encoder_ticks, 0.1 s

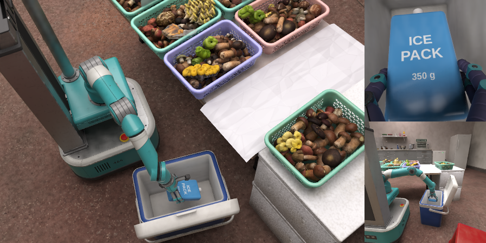R joints 79 73 65 12 43 -7, 213 -503 244, 26 -8 -96, -19 -98 3, 87, tips 0 -53 122, 10 47 123, -10 48 123. Torso joints 64. Camera 131 -1092 1773, 12 51 -85, 93 -37 -8
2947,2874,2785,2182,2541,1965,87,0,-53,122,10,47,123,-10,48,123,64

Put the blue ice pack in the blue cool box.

2948,2870,2788,2185,2542,1962,72,0,-22,122,10,17,121,-10,20,122,44
